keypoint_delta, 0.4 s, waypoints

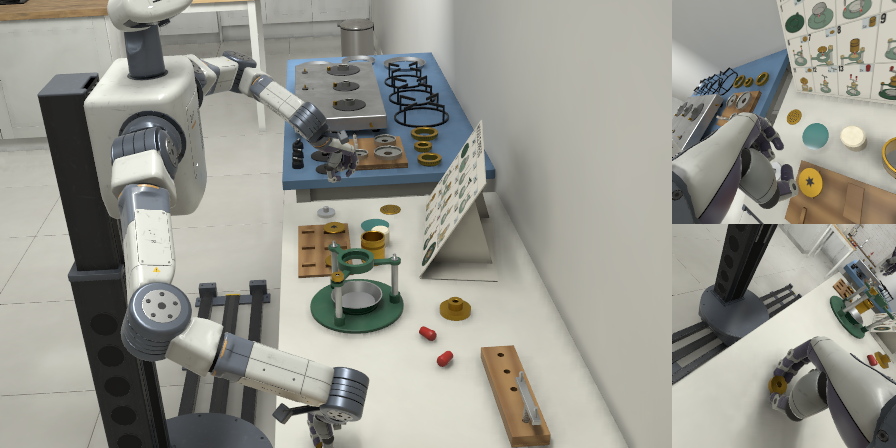R -64 1030 1095, 0 100 0, -29 0 96, 19, tips 15 26 124, 25 61 126, 6 60 125, -10 40 60, -21 40 54. L -18 876 1914, 0 100 0, -67 0 -74, 12, tips 17 -28 107, 17 -66 108, 7 -44 74, -10 -40 66, -21 -39 59. Base. Camera 1047, -2 47 88, 100 4 0

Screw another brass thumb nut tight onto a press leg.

R506466517495500515505499487t502513497i499493498m500495498r500501497l500501497 L500500500503500503497500497t500500500i500500500m500500500r500500500l500500499 B500500500
